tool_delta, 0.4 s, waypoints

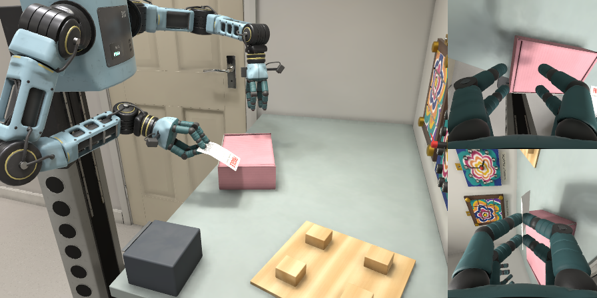R -74 365 861, 93 32 -18, -32 95 5, 0, tips 18 -6 130, 19 6 129, -19 6 129, -19 -6 130. L 92 341 1120, -1 99 -17, 11 -16 -98, 42, tips 19 30 131, 19 -29 131, -19 -29 131, -19 29 131. Base. Camera 517, -2 40 91, 100 5 0

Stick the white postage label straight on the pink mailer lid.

R400489533498491498500t500508496i500489494m500489495r500511494 L500500500500500500499t500501500i500500500m500500500r500500500 B500500500
